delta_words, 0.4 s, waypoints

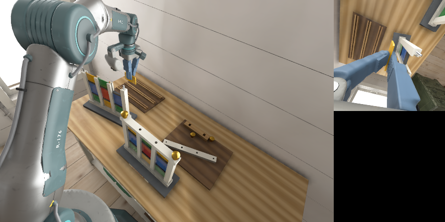R -134 490 675, 0 100 0, -56 0 -83, 3. Base. Camera 1500, 8 73 68, 99 -11 0

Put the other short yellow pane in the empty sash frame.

R left 56 up 47 near 52 tipnear 1 ccw 7 tipleft 1 close 2
